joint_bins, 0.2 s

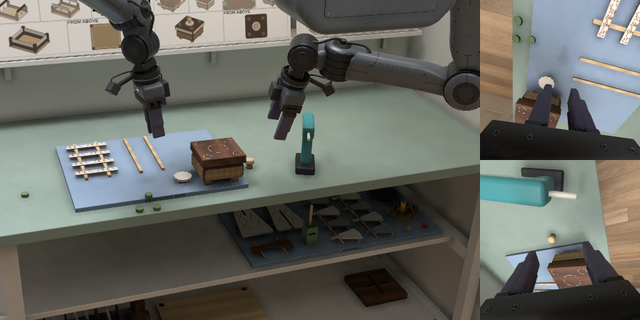R joints -1 17 -53 115 -7 -84 -19, 307 6 929, 27 14 -95, -95 17 -25, 70. L joints 69 57 -105 103 -57 -9 45, 376 292 920, -7 -14 -99, 100 5 -8, 28. Torso joints 666. Base. Camera -1166 676 1630, 83 -33 -44, -35 -94 4

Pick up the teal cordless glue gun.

111 180 120 158 158 190 139 191 128 137 125 108 140 141 101 75 127 128 128 128
